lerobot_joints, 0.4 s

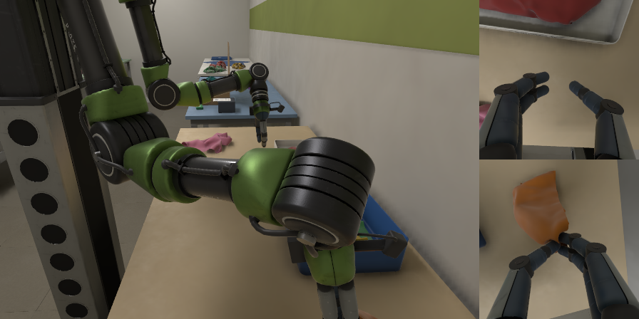R joints 45 15 89 39 -113 62, 477 -513 168, 22 -11 -97, -17 -98 7, 0, tips 0 -7 145, 12 6 147, -12 4 147. L joints 18 1 101 41 -107 81, 470 271 131, 9 0 -100, 0 -100 0, 30, tips 0 24 145, 12 -23 146, -12 -23 146. Torso joints 732. Base. Camera 333 -788 524, 4 91 -40, 100 -5 0
{"right_j1.pos": 45.2, "right_j2.pos": 15.1, "right_j3.pos": 89.3, "right_j4.pos": 39.1, "right_j5.pos": -112.6, "right_j6.pos": 62.2, "right_grip.pos": 0, "right_thumb_x.pos": 0.0, "right_thumb_y.pos": -6.9, "right_thumb_z.pos": 145.4, "right_index_x.pos": 11.5, "right_index_y.pos": 5.8, "right_index_z.pos": 147.3, "right_middle_x.pos": -11.5, "right_middle_y.pos": 3.9, "right_middle_z.pos": 147.1, "left_j1.pos": 18.3, "left_j2.pos": 1.1, "left_j3.pos": 100.9, "left_j4.pos": 41.4, "left_j5.pos": -106.9, "left_j6.pos": 80.7, "left_grip.pos": 24, "left_thumb_x.pos": 0.0, "left_thumb_y.pos": 24.3, "left_thumb_z.pos": 145.2, "left_index_x.pos": 11.5, "left_index_y.pos": -23.3, "left_index_z.pos": 146.4, "left_middle_x.pos": -11.5, "left_middle_y.pos": -22.8, "left_middle_z.pos": 146.3, "t1.pos": 732.4, "forward.pos": 0.0, "left.pos": 0.0, "turn_left.pos": 0.0}

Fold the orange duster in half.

{"right_j1.pos": 46.1, "right_j2.pos": 11.4, "right_j3.pos": 105.5, "right_j4.pos": 43.7, "right_j5.pos": -111.5, "right_j6.pos": 72.0, "right_grip.pos": 0, "right_thumb_x.pos": 0.0, "right_thumb_y.pos": 21.7, "right_thumb_z.pos": 127.3, "right_index_x.pos": 11.5, "right_index_y.pos": -18.6, "right_index_z.pos": 134.0, "right_middle_x.pos": -11.5, "right_middle_y.pos": -19.4, "right_middle_z.pos": 133.7, "left_j1.pos": 18.3, "left_j2.pos": 1.1, "left_j3.pos": 100.8, "left_j4.pos": 41.4, "left_j5.pos": -106.9, "left_j6.pos": 80.7, "left_grip.pos": 24, "left_thumb_x.pos": 0.0, "left_thumb_y.pos": 24.5, "left_thumb_z.pos": 145.2, "left_index_x.pos": 11.5, "left_index_y.pos": -23.5, "left_index_z.pos": 146.4, "left_middle_x.pos": -11.5, "left_middle_y.pos": -23.6, "left_middle_z.pos": 146.2, "t1.pos": 732.4, "forward.pos": 0.1, "left.pos": -0.2, "turn_left.pos": 0.0}
